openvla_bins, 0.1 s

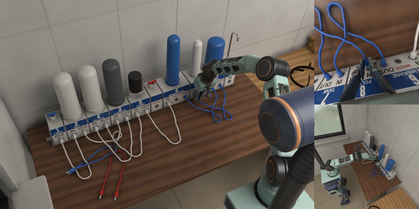R 218 -45 1727, -12 43 89, -91 31 -27, 15. Base. Camera 1298, -1 -68 -74

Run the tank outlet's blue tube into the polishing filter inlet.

127 126 129 128 128 128 0 128 128 128
